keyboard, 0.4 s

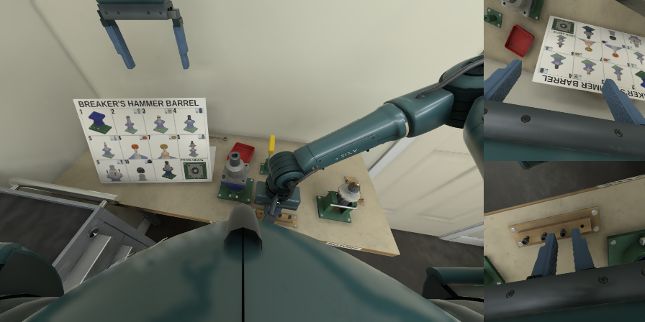R 90 484 208, 0 100 0, -99 0 17, 20. L -183 134 393, 0 100 0, -100 0 0, 110. Base. Head 0 50. Camera 540, 0 77 64, 100 0 0

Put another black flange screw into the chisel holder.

R> d1 f6 w1
